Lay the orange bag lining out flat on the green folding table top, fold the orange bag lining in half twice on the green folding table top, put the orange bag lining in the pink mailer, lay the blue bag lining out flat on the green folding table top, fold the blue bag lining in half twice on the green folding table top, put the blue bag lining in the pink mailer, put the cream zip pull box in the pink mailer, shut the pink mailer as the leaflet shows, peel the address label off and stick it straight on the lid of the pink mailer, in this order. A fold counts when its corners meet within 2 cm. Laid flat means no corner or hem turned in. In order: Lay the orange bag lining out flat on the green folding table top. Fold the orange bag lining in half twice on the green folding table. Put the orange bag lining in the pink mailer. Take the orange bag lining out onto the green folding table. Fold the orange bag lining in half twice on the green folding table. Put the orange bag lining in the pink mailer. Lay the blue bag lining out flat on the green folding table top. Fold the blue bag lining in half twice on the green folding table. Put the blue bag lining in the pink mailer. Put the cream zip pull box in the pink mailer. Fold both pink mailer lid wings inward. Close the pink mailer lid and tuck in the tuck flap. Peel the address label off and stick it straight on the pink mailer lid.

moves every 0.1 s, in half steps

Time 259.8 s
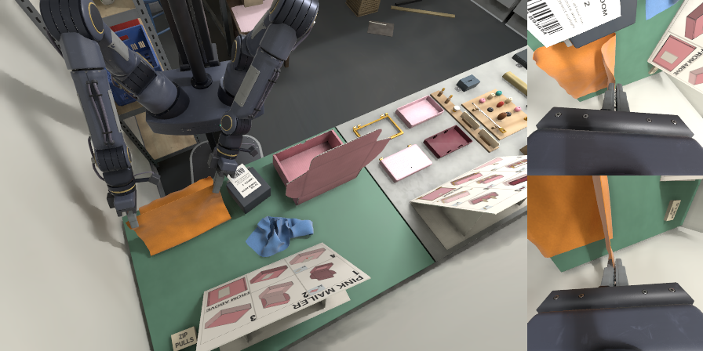C563 R398698309497585447538452421002e397588390 L456699338466572440539453421002e517598404

R467540568481500492500 L465538568481500490500
R470542561481500492500 L468542561481500492500
R472548559481500492500e504522461 L472548557481500492500e474566420
R475550553483500492500e500534444 L475550551481500492500
R479550546483500492500e503546433 L478550544483500492500
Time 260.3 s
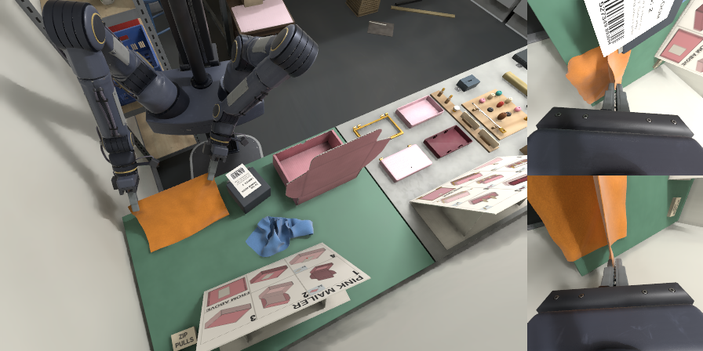C563 R390710325503575434534437430002e398591384 L448710353471564429534438430002e514613387

R483544536485500491500e507554431 L483546536485500491500
R485544532487500493500e507564429 L485546532485500493500
R488544525487500495500e507570427 L487544527487500493500
R490546525489500495500e503578429 L488544525489498495500
R490540521489500495500e500576438 L492536519491498495500
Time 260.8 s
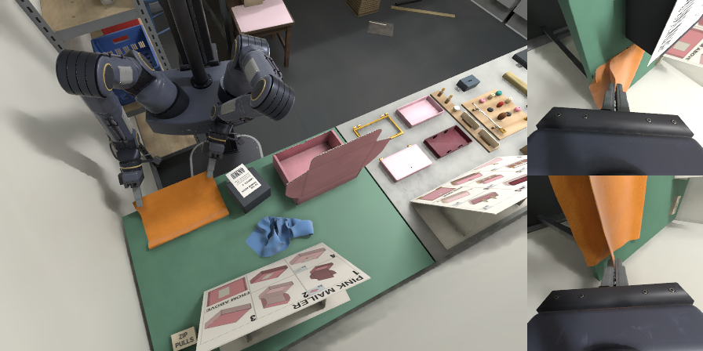C563 R386722332507567426530428438002e400608366 L444722361474557422531428438002e502634371

R495524515 L495520513494500497500
R499508506
hold
L500500502
hold
